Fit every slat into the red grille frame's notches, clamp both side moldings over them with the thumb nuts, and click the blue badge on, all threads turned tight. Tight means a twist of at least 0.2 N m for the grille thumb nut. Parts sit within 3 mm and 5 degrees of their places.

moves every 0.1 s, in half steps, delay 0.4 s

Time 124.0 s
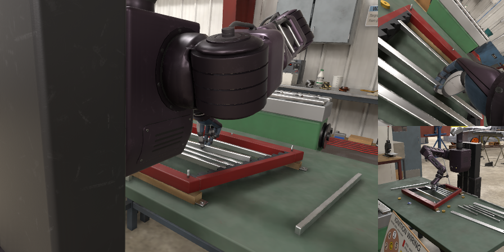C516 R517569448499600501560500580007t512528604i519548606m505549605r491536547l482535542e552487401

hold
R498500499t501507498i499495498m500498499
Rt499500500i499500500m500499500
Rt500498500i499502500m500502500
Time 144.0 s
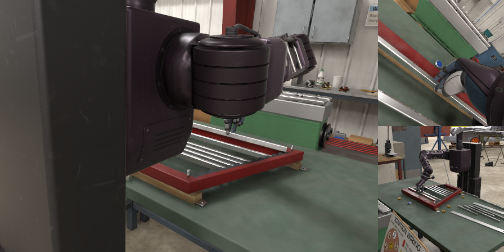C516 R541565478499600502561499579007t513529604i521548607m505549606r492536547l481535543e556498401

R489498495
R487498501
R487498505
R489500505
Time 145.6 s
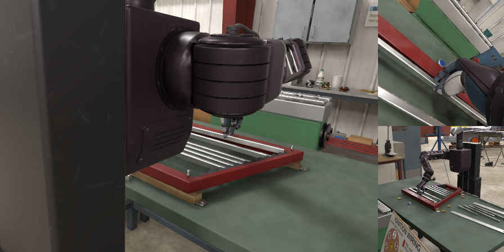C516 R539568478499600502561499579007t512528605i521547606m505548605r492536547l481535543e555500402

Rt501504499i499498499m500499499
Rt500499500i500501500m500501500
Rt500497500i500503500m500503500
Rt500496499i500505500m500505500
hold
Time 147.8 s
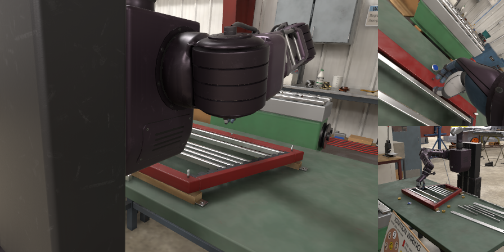C516 R539555478500600500561500579016t512525604i520554605m505553605r492534553l482534547e555492401

B497508503
B493517507
B489527510
B485536514
R493498500500500500500 B482543517
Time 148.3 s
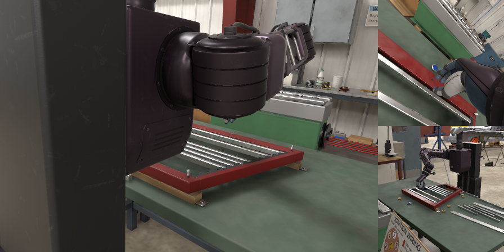C516 R539555478500600500561500579016t512525604i520554605m505553605r492534555l482533550e555492401

B478550520
B476556522
B474560524
B473563525
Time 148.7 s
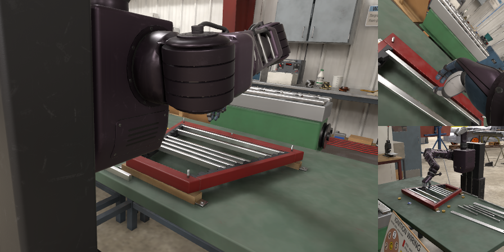C516 R521555483500600500559500581016t512525604i520554605m505553605r492534555l482533550e542492406

B472565525
B472566526
B472563525
B473561524
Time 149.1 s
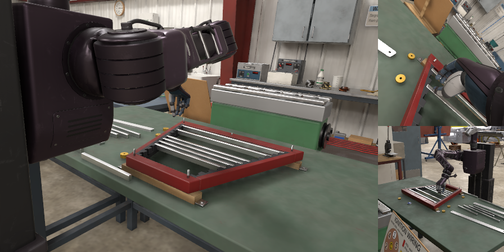C516 R487555492500600500553500585016t512525604i520554605m505553605r492534555l482533550e515492416

B475558523
B478553521
B480547519
B483539516
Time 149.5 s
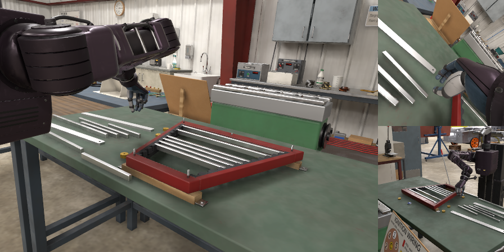C516 R447555499500600500547500588016t512525604i520554605m505553605r492534555l482533550e481492425

B487531512
B491523509
B495514505
hold
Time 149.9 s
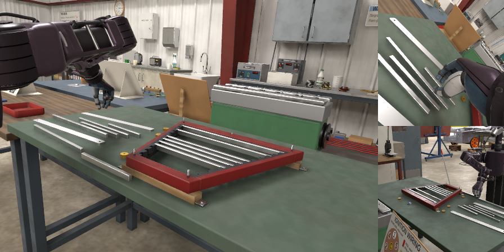C516 R415555503500600500541500591016t512525604i520554605m505553605r492534555l482533550e452492431

hold
hold
hold
hold
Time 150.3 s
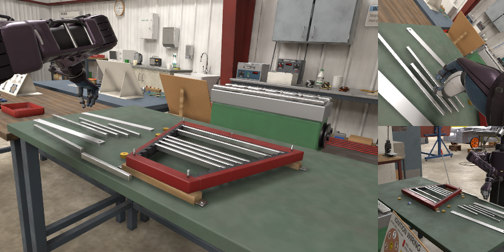C516 R402555504500600500539500592016t512525604i520554605m505553605r492534555l482533550e438492433

R487498484500504500500t500497500i500503500m500503500
R477498467500510500500
R461498444500516500500
R446500423500520500500e477470501
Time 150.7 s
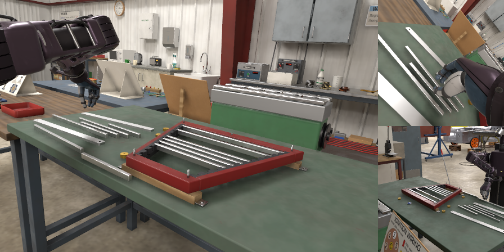C516 R404555504500600500539500592016t512525604i520554605m505553605r492534555l482533550e439492433

R438504410500524500500
R436508409498526499500
R444518422498522499500e455490508
R461530441498516499500e453492508
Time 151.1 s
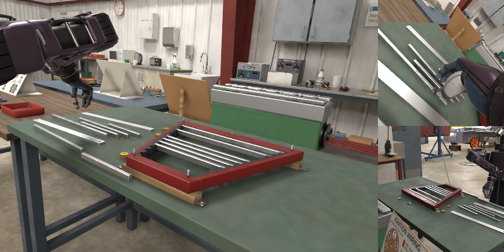C516 R398555496500600500547500588021t512522605i520556605m505556605r492534555l482533550e438491433

R476548464498510499500e466514510
R488558482
R495556494500502500500
R498544499
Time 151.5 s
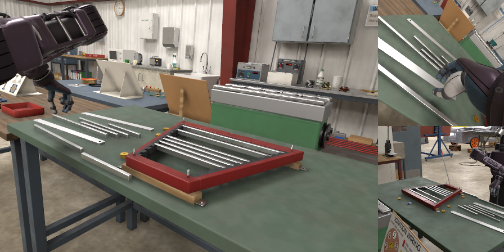C516 R387557479500600501560500580021t512522605i520556605m505556605r492534555l482533550e431487434

R498526499
hold
hold
hold
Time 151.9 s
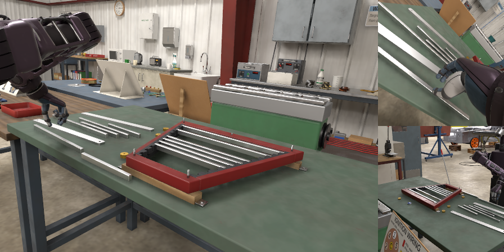C516 R384568476500600500563500578021t512522605i520556605m505556605r492534555l482533550e426491436

hold
hold
R501500498
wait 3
R498508499
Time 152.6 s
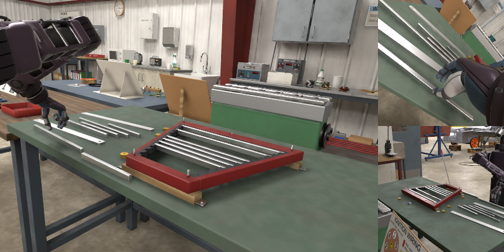C516 R384571475500600500563500578021t512522605i520556605m505556605r492534555l482533550e425494436

R496518499e500522503
R496526499
R498530499
R498528499
R498522499
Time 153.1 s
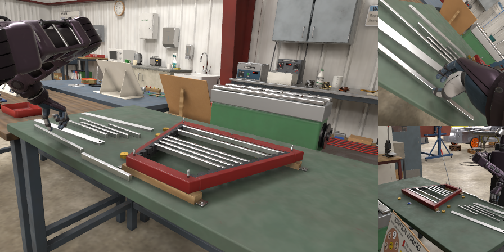C516 R385572475500600500563499578021t512522605i520556605m505556605r492534555l482533550e425494436

R497512498
hold
R498500499
hold
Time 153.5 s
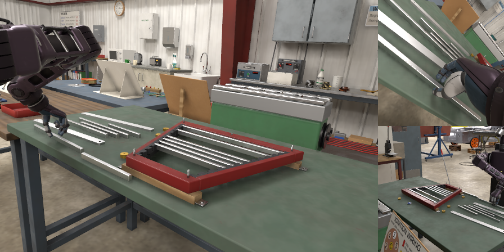C516 R384577476500600500563500578021t512522605i520556605m505556605r492534555l482533550e425500437

hold
Rt501506500i500494500m500496500
hold
Ri500494500m500496500
Rt500505500i500494500m500496500
Rt500504500i500499499m500496500
Rt500505500m500496500
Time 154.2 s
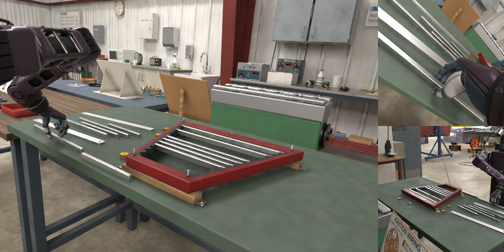C516 R384579476500600500563500578020t512523605i520556606m505556605r492534555l482533550e425501437

Rt500503499i499496499m500499500
Rt500508497i499492498m500497498r500500499l501500499
Rt501513495i498489498m500494497r500500497l501500498
Rt501516494i498490497m500493496
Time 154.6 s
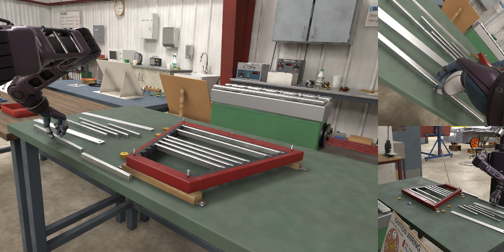C516 R384579476500600500563499578010t513528605i521550606m505551605r492534555l482533550e425501437

R498498499l501500498
R498496499m499494497r500500498l500500498
R498486499r500500498
R498472499r500500498l500500498
